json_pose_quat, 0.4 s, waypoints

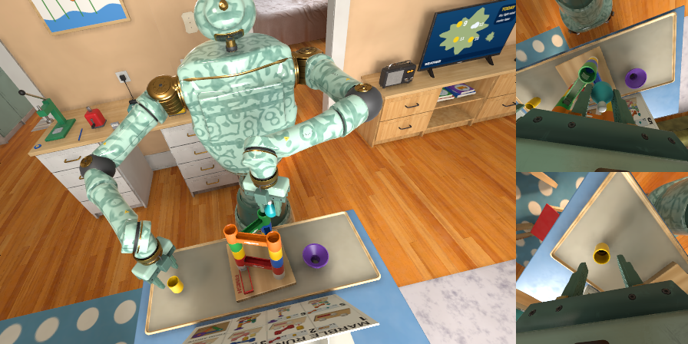R 490 -335 105, 1 -1 -100, -83 55 -2, 54. L 438 6 237, 0 2 -100, 53 85 1, 35. Base. Camera 883 -35 814, -72 4 -69, 18 98 -13
{"right": {"position": [0.490, -0.335, 0.105], "rotation": [0.003, -0.474, 0.880, -0.008], "gripper": 0.054}, "left": {"position": [0.438, 0.006, 0.237], "rotation": [0.003, -0.274, -0.962, -0.007], "gripper": 0.035}, "base": [0.000, 0.000, 0.000]}

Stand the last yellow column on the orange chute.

{"right": {"position": [0.491, -0.336, 0.100], "rotation": [0.001, -0.474, 0.881, -0.008]}, "left": {"position": [0.437, 0.005, 0.236], "gripper": 0.000}}
